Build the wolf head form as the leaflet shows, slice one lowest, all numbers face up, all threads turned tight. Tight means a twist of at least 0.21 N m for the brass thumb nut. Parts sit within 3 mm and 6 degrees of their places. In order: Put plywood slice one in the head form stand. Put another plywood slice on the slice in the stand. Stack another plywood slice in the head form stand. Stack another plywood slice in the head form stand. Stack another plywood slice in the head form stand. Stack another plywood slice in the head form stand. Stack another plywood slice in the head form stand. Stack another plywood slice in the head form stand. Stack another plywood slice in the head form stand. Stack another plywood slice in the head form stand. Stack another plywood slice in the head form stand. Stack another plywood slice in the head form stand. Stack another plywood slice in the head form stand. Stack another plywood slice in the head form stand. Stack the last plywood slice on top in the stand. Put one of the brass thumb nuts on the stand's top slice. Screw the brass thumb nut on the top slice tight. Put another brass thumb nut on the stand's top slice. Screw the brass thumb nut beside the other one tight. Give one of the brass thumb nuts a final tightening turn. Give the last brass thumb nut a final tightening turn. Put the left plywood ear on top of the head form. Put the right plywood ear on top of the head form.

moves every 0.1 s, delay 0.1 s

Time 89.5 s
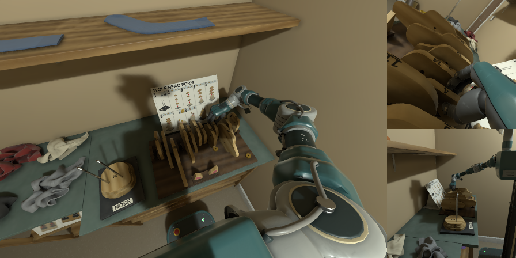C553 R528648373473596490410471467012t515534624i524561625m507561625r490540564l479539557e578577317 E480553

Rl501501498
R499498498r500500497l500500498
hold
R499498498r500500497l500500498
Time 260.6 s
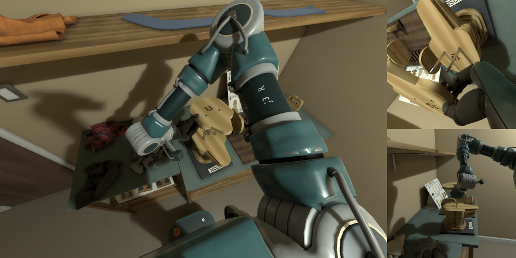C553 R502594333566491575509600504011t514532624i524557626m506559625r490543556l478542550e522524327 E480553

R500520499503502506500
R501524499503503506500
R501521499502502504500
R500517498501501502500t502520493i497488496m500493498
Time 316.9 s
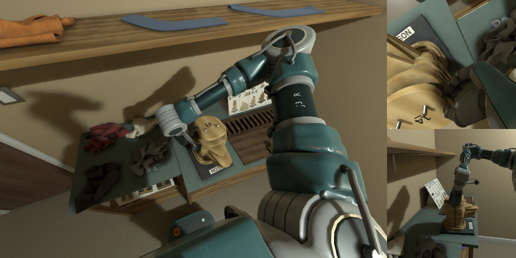C553 R501615334557550565453585477018t512530624i524562625m506564626r490543556l478542551e552534330 E480553

R498500499496500504500t503501501r500498507l501498506
R499501499496500504500r500499505
Rr500500502l500500502
Rt501500500r500500502
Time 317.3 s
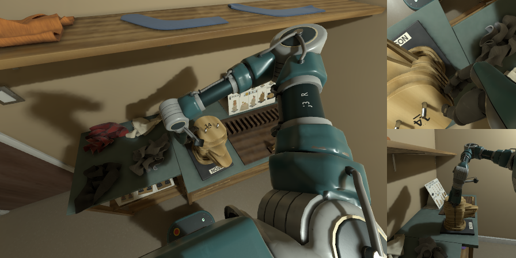C553 R500615333554557562448580471017t514531625i524563625m506563626r490541563l479540557e556533329 E480553

Rr500500502
Rl500500501
hold
Rt500496501i500506502m500496497
Rt500483502i498519503m499485485
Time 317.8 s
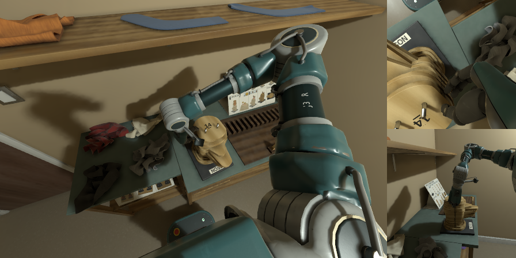C553 R500615333553558561447580471017t515531625i524563625m506563626r490540566l478539559e557533329 E480553

Rt500472501i497533501m499480467
Rt500464498i494531498m500486457
Rt500474497i495522496m501496468
Rt500485497i495511497m501501484
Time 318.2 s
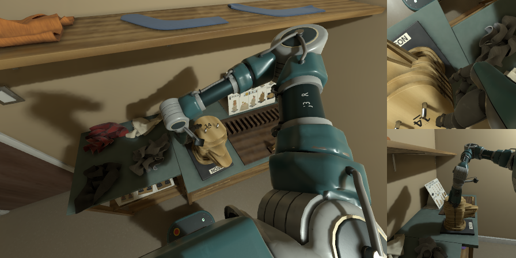C553 R500615333553558561447580471050t515503626i520594627m505542591r490540566l478539559e557533329 E480553

Ri497505498m500501495
hold
R499498498t500503501i499497501
R495490496499500500500t500509501i499491501
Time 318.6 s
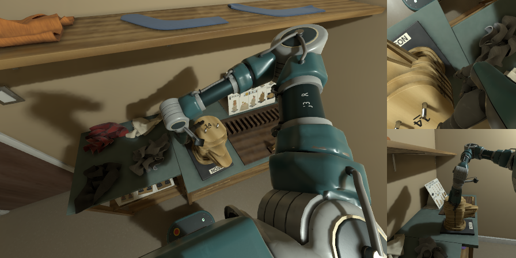C553 R500615333554558561447580471071t515488623i515605624m506543575r490540566l478539559e557533329 E480553

R490480494499500501500t500511501i500489501
R489470494499501506500t500512500i500488500
R492463496498501510500t500511500i500488500
R500462501497501513500t500511500i500487500
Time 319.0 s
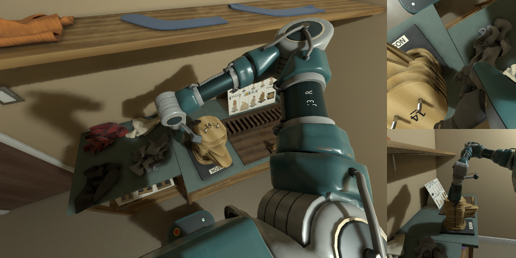C553 R497608332552561560444577470053t515500625i515593625m506543575r490541566l478539559e558530328 E480553

R509466508496502514500t500512500i500487500
R523477517496502512500t500511500i500488500
R535487525497501509500t500510500i500488500e555512473
R541492529498501508500t500509500i500495500e553516469
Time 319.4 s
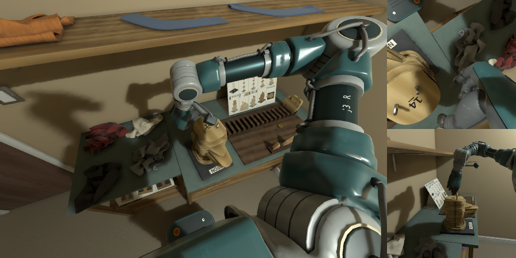C553 R501594336540573556430564467030t515515625i515576625m506543575r490541566l478539559e576529320 E480553

R542493530498501508500t500509500i500495500e547519468
R543495530498501507500t500501499i500496499e542521468
R543495530498501507500t501506498i501488498m500500498r500500499l501500499e534519470
R543499530499501507500t500501500i500499500m500501500r500500501l501500500e528518472
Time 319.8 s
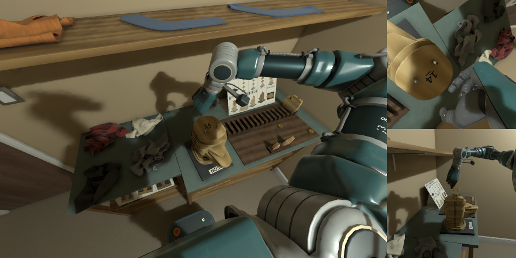C553 R518592349531579553422553466017t515524624i515569625m506543574r490541566l478539559e596537307 E480553

R542503529499501507500t500507499i500496499m500500499r500500499l500500499e521514476
R541512528498501506500t499498501i499505501m500500501r500500501l500500501
R540519526499501505500t500498501
R537527524499500505500t500497501
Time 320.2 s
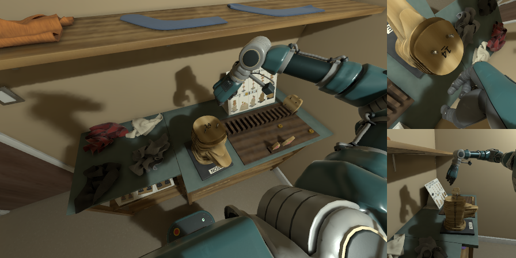C553 R537594362523583550417544466011t515528624i516565624m506543573r490540565l479539559e605543297 E480553

R535531522499500504500
R534532521499501504500
R534532521500501504500
R534533521500500504500
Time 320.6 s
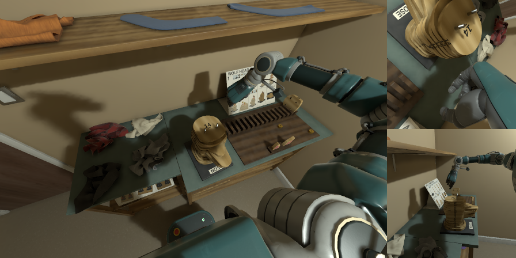C553 R552607372518586548414537466016t515525625i515568625m506543574r490540566l479539560e608547293 E480553

R534533521499500504500
R534533521499500504500e491503512
R534532521500501503500e490504516
R532531520500501503500e486507519
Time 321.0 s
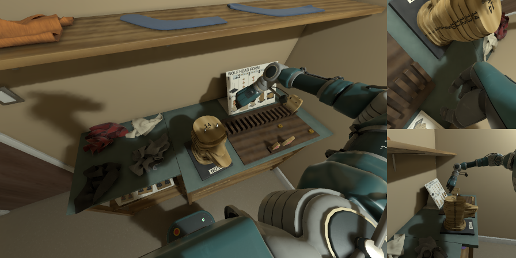C553 R567622382512588547411531465016t515525625i515568625m506543574r490540566l479539560e606550296 E480553

R530529518500500503500
R525523515500500503500
R518517511500500502500
R509508505
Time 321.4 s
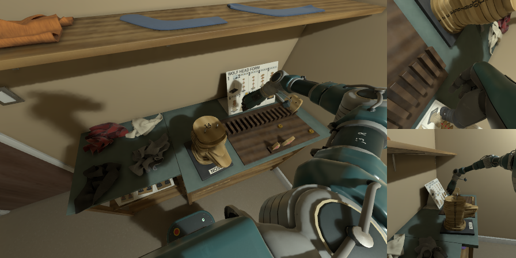C553 R580634390509589546410526466016t515525625i515568625m506543574r490540566l479539560e599554304 E480553

hold
hold
hold
hold
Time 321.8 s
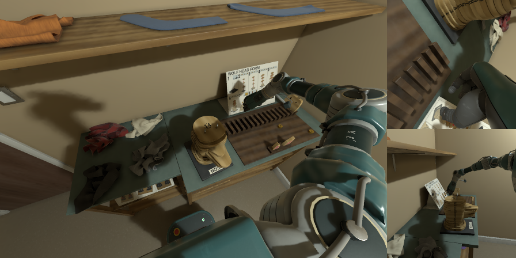C553 R583637392508589546410526466016t515525625i515568625m506543574r490540566l479539560e598555306 E480553

B500497500
B500493500
B500488500
B500484500
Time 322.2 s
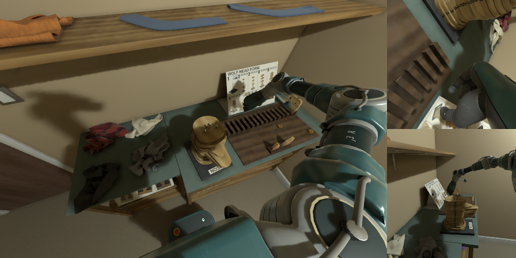C553 R583636392508588546410526466016t515525625i515568625m506543574r490540566l479539560e598555306 E480553

B500479500
B500475500
B501471500
B501467500
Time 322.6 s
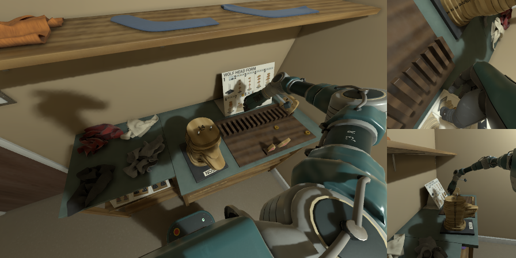C553 R583637392508588546410526466016t515525625i515568625m506543574r490540566l479539560e598556306 E480553

B500463500
B500461500
B500459500
R499499498 B500457500
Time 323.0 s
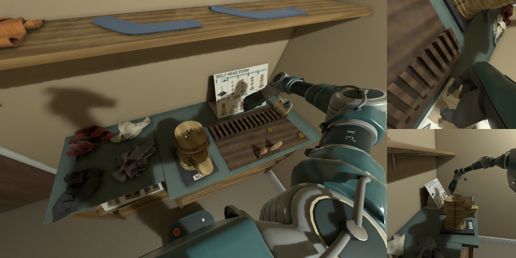C553 R583637392508588546410526466016t515525625i515568625m506543574r490540566l479539560e598556306 E480553

B500454500
B501453500
B501453500
B500453500
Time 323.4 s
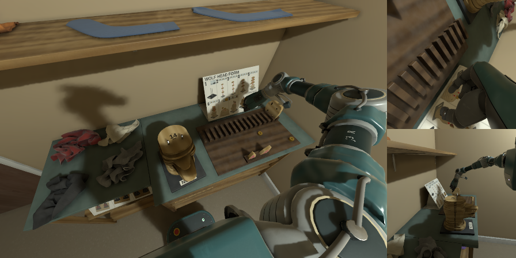C553 R583637392508588546410526466016t515525625i515568625m506543574r490540566l479539560e600556307 E480553

B500453500
B500454500
B501455500
B501457500
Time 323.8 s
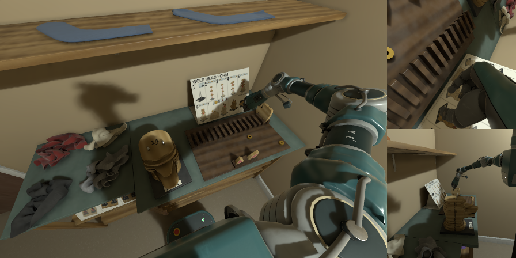C553 R583637392508588546410526466016t515525625i515568625m506543574r490540566l479539560e597555306 E480553

B501459500
B500462500
B500465500
B500468500
